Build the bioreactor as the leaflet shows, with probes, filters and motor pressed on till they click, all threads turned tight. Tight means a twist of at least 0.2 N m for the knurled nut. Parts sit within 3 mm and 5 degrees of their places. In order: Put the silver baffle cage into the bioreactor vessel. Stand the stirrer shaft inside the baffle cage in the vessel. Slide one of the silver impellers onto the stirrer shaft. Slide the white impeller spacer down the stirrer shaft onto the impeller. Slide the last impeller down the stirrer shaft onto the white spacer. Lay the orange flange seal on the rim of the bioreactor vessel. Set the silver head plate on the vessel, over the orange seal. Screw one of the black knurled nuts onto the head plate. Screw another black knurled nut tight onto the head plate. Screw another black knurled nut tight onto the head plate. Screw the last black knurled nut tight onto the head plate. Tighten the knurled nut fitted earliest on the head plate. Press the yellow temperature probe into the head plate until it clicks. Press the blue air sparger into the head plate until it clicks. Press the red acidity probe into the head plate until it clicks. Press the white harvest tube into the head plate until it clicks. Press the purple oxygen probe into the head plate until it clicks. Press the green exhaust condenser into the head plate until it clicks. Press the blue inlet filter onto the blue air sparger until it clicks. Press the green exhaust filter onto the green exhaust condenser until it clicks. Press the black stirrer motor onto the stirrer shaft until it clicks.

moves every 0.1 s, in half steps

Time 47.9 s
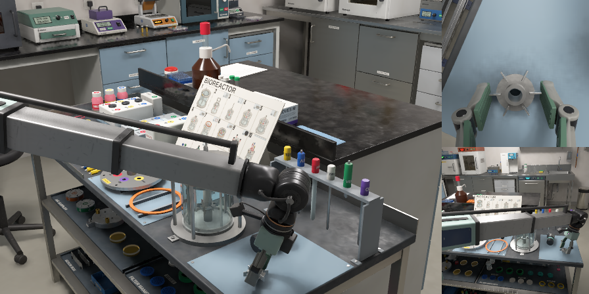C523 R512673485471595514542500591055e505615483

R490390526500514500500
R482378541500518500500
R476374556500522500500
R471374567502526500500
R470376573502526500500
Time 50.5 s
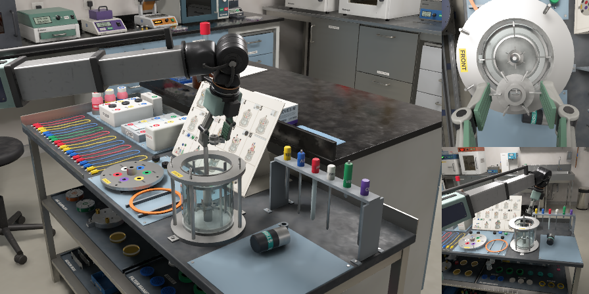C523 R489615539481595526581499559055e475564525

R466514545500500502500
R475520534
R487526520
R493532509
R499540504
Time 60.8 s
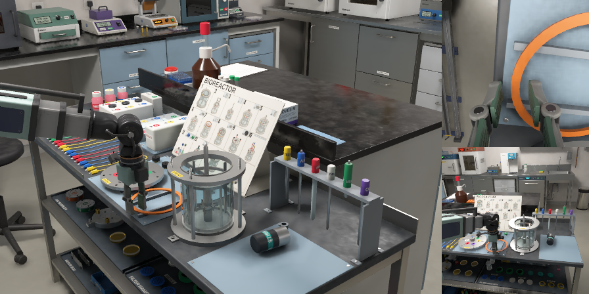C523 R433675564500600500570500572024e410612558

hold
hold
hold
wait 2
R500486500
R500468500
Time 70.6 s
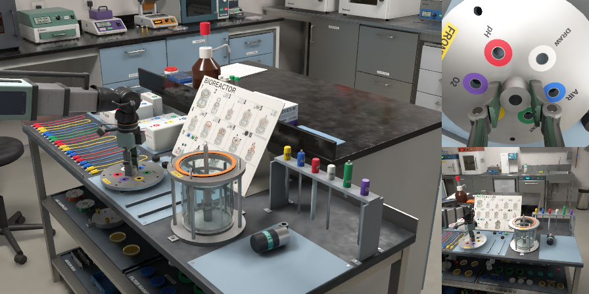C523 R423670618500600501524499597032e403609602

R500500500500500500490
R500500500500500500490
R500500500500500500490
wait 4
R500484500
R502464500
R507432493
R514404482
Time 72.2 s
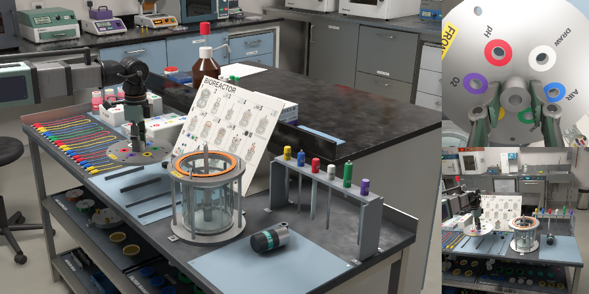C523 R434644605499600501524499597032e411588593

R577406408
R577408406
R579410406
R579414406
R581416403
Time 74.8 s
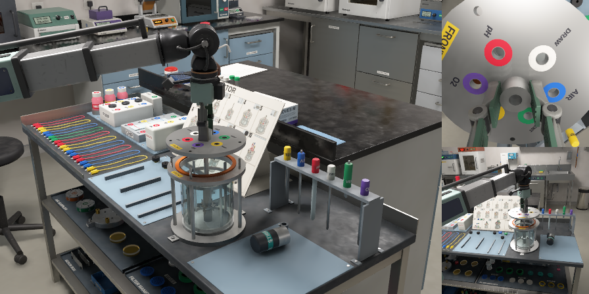C523 R484614546499600501524499597032e460561544

R496504501
R496508501
R496508501
R498508500
R498508500
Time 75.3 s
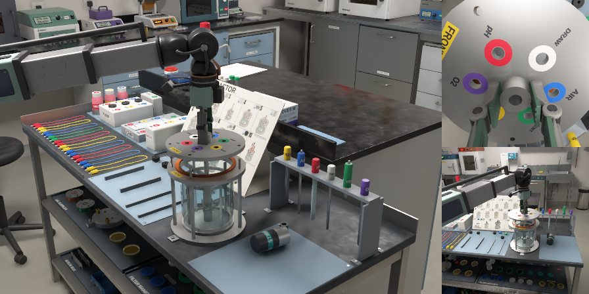C523 R484616546499600501524499597032e459563544

R498508500
R498510500
R500510500
R500510500
R500510498
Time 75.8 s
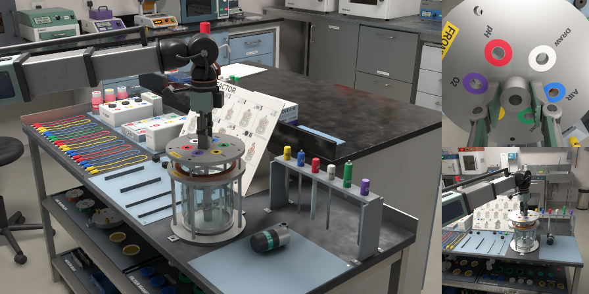C523 R484620546499600501524499597032e459566544

R498508498
R498508498
R498508500
R500510500
R500510500
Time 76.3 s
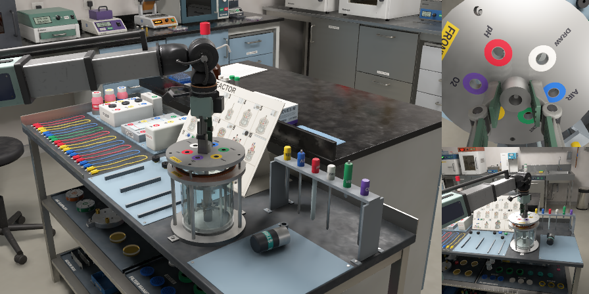C523 R484623546499600501524499597032e459568544

R500510500
R498508500
R498508500
R498510500
R500510500
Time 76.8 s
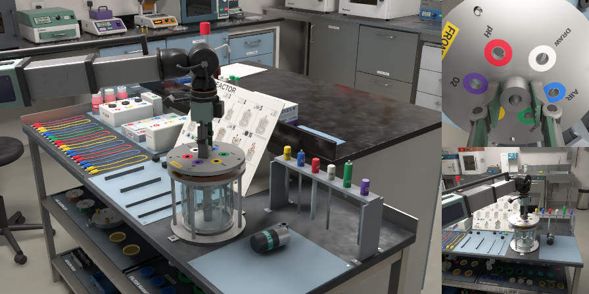C523 R484626546499600501524499597032e459571544

R500510500
R500508500
R498508500
hold
hold
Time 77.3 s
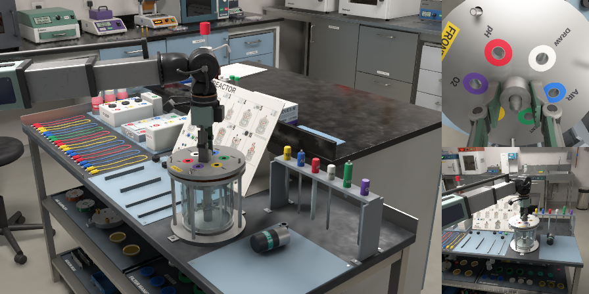C523 R484628546500600501524499597032e459573544

R500494500
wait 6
R498498500500500500516
hold
hold
hold
hold
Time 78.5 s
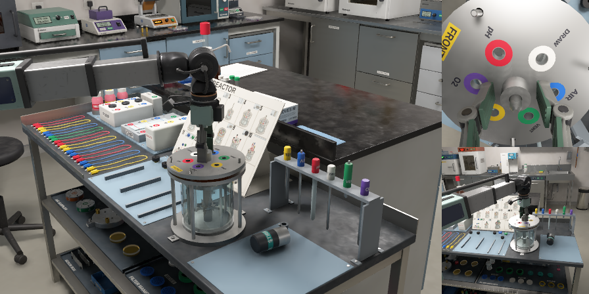C523 R484628546500600501524499597048e459573544

hold
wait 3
R514500496
R529498492
R551498487
R564496485
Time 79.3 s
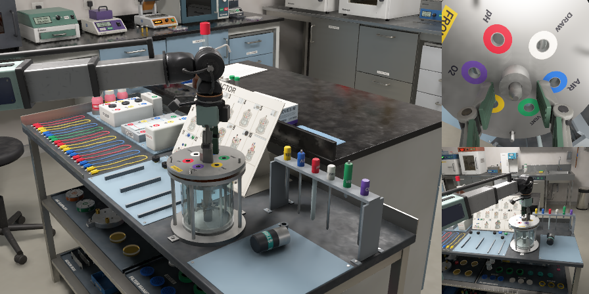C523 R488628545499600501524499597048e462573543

R566496484
R560498485
R543506490
R525512494
R510518497
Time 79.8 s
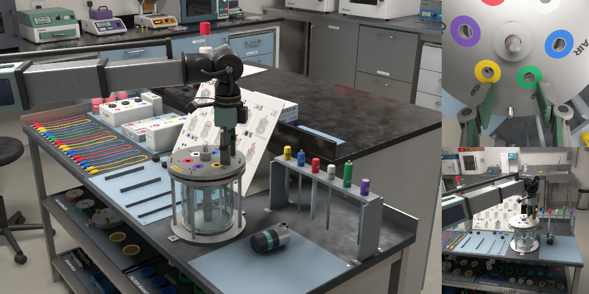C523 R498629543499600501524499597048e473573541

R504520499
hold
hold
hold
R504516497
R506518497
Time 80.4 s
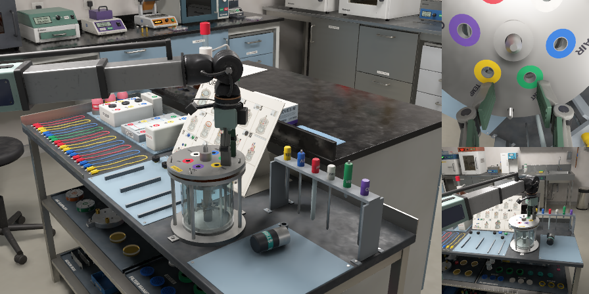C523 R498629543500600500524500597048e473574541

hold
R506518497
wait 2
R507518495
R509518493
R511516490
R512516488
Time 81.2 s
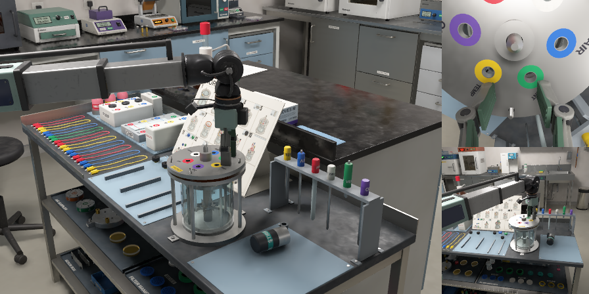C523 R498629542500600501524499597049e474574540

R511516490
hold
hold
R505496495
R505476495
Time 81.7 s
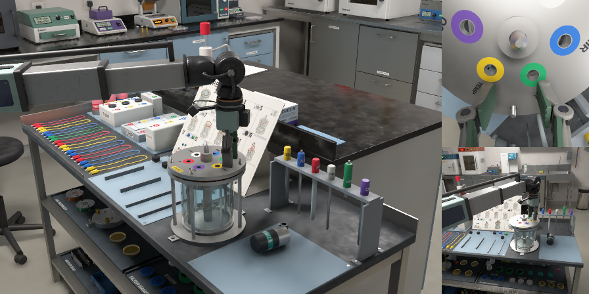C523 R499630541500600501524499597047e475574539

R506446497
R500418500
R497410505500498500500
R494418511500494500500
R486434526500486500500
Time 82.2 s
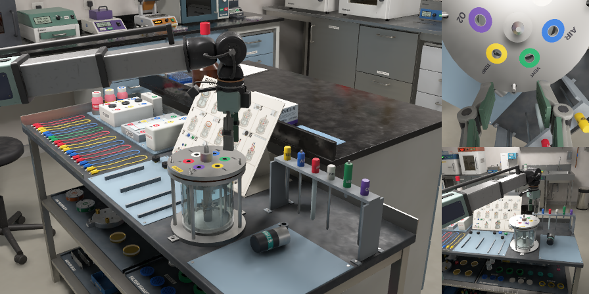C523 R499616541500600501523499597048e475562539

R476448544500476500500
R465464564500464500500
R455480581500456500500
R449500590500452500500
R447514595500452500500
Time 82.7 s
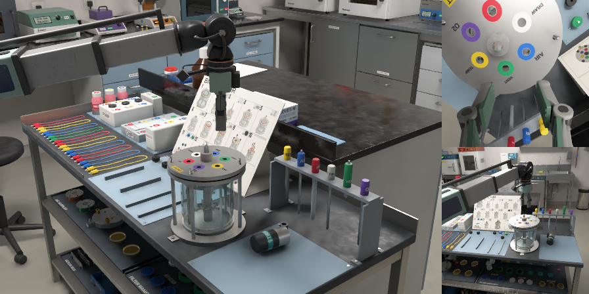C523 R493609554500600500500500600048e469556550

R445528593500450500500
R447538591500450500500
R446548589500450500500
R448556584500450500500
R451564580502450500500
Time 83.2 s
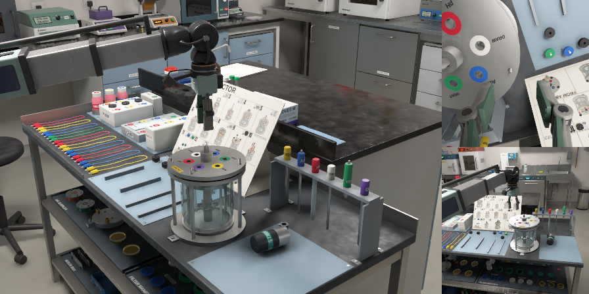C523 R483616570500600500470500595048e458563566

R454572573502450500500
R459580565502450500500
R462588558500450500500
R467596549500450500500
R472600541500450500500
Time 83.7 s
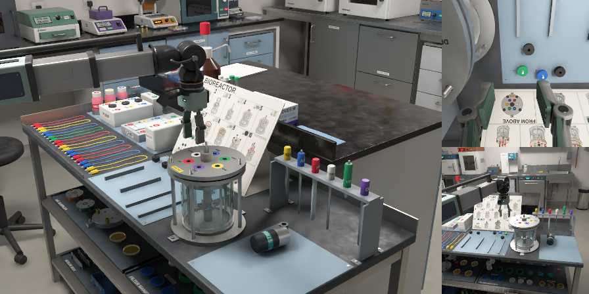C523 R474631584500600500439500579048e450577577

R478606531500450500500
R483608525500450500500
R488606518500452500500
R492598513502456500500
R493586507502464500500
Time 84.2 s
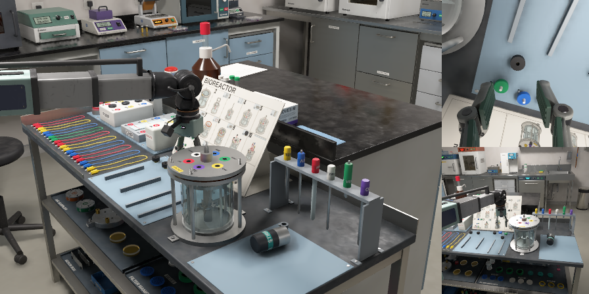C523 R470654590500600500414500551048e447595581

R495574505502474500500
R498560502500484500500
R498548502
R500532500
R500518500
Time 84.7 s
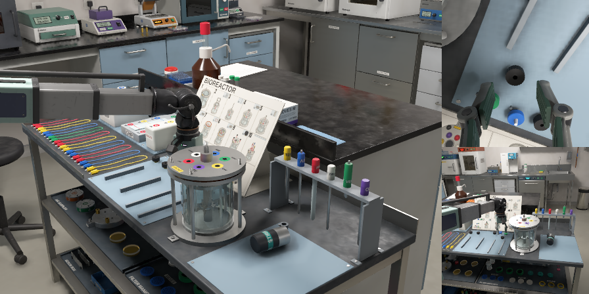C523 R470666590500600500409499541048e447605582

R500506500
hold
hold
R500510500
R500520500500500498500
R500534500
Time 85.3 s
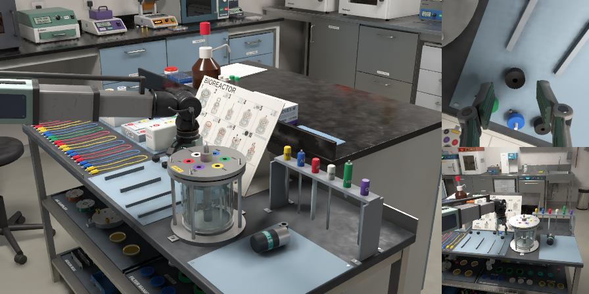C523 R470668590500600500409500541048e447607582

R500542500
R500542500
R500534500
R500522500
hold
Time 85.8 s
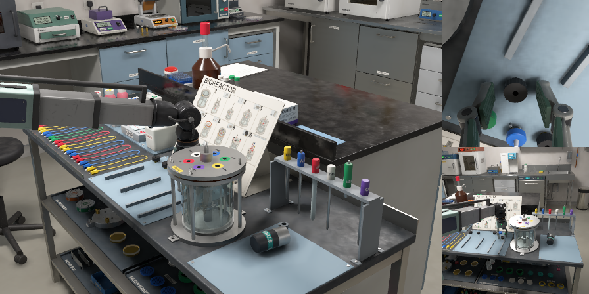C523 R470675590500600500409500541048e447613582

hold
R500500500500500500460
R500500500500500500460
R500500500500500500460
R500500500500500500460
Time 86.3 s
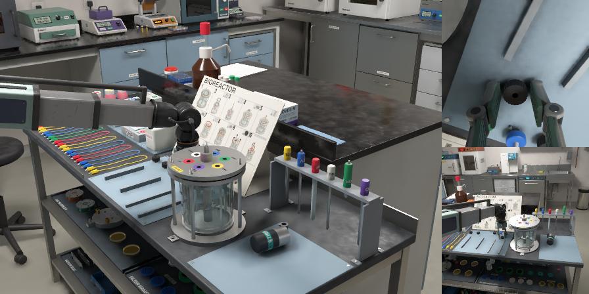C523 R470675590501600500409500541026e447614582

R500500500500500500474
hold
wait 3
R500484500
R500468500500498500500
R496452503500494500500
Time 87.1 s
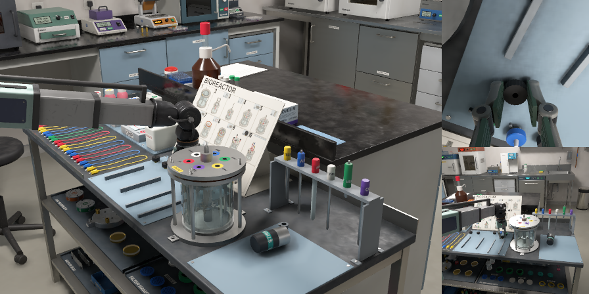C523 R470674590501600500409500541026e447612582

R493442507500484500500
R488432516500466500500
R483422523500446500500
R481408523500426500500
R483396519500414500500
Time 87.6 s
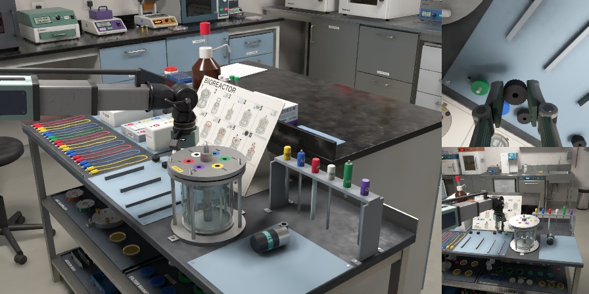C523 R468660593501600500401501516026e444600584

R491386507500406500500
R499384496500404500500
R510384482500402500500
R516386471500402500500
R523388462500402500500
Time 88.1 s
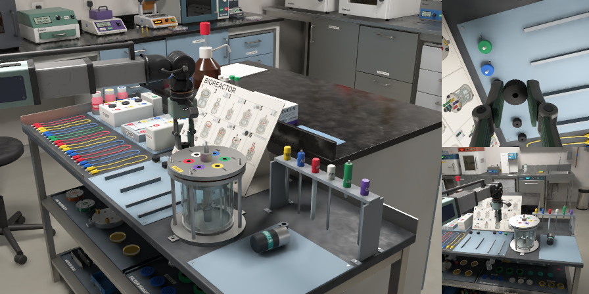C523 R467639593501600501409501459026e444581583

R530394453500402500500
R536400444500402500500
R543410437500404500500
R548428428498406500500
R552448424498410500500
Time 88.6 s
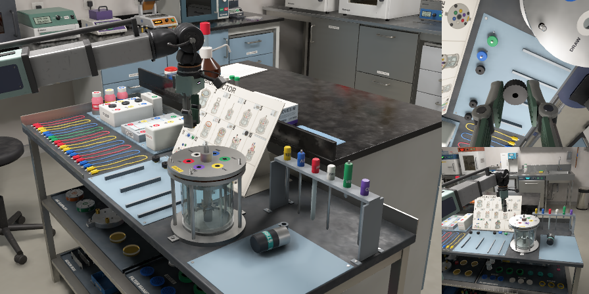C523 R475617582500600501460501408026e451564574

R548474426498422500500
R541496437500438500500
R531514451500460500500
R523524466500478500500
R515520480
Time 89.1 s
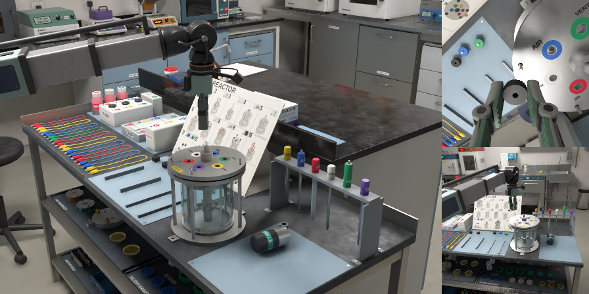C523 R482616569499600501499501400026e459562564

hold
hold
hold
hold
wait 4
R502512500
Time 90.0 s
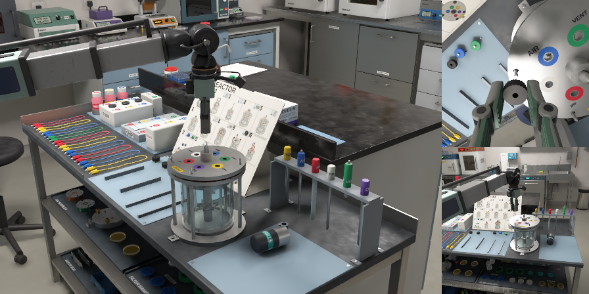C523 R483617568500600500500500400026e460564563

R502524498
R502532498
R500532498
R500528500
R500526500
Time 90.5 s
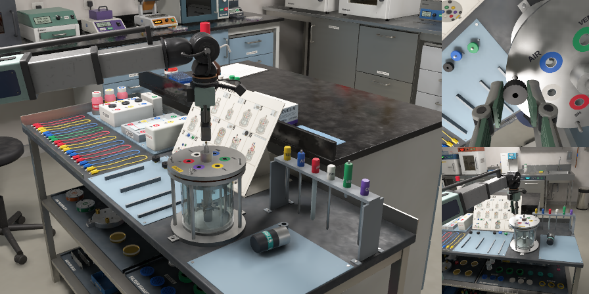C523 R484623568499600500500500400026e460568563

R500526500
R500524500
R500518500
hold
hold
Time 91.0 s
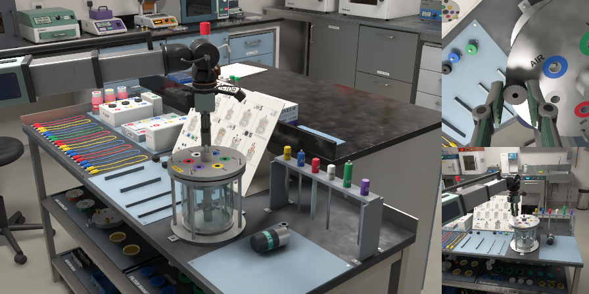C523 R484627568500600500500500400026e459572563

R502502500500542500500
R502502500500586500500
R502502500500624500500
R502502500500638500500
R502502500500642500500
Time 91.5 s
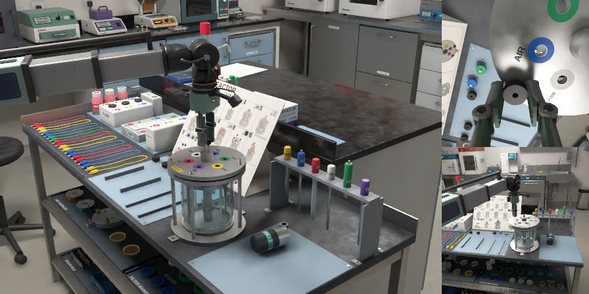C523 R484627568500600501450500414026e459572563

R502502500500644500500
R502502500500644500500
R502502500500644500500
R502502500500644502500
R502502500500644502500
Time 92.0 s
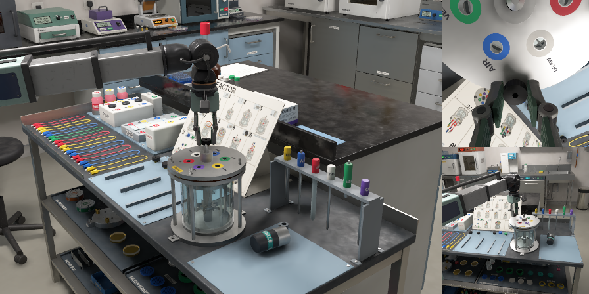C523 R483627568500600501400500503026e459572563

R502502500500644502500
R502502500500644502500
R502502500500644502500
R502502500500644502500
R502502500500644502500
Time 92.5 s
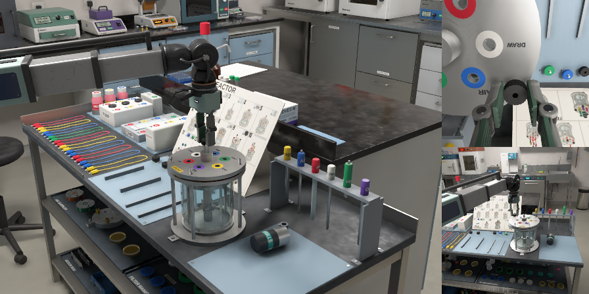C523 R483627568501600500446500584026e459572563

R502502500502644502500
R502502500502644502500
R502502500502646502500
R502502500502646502500
R502502500502644500500
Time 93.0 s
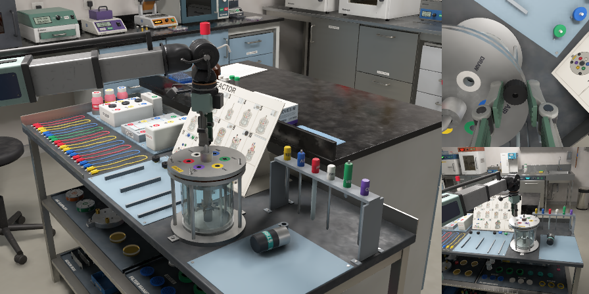C523 R483627568500600500540500591026e459572563

R502502500502644500500
R502502500502644500500
R502502500502644500500
R502502500500644500500
R502502500500644500500
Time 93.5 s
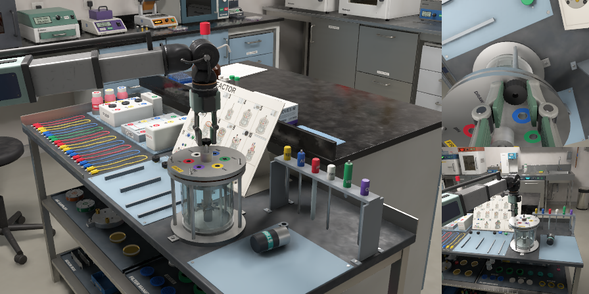C523 R484627568500600500598500518026e459572563

R502502500500644500500
R502502500500644500500
R502502500500644500500
R502502500500644500500
R502502500500636500500
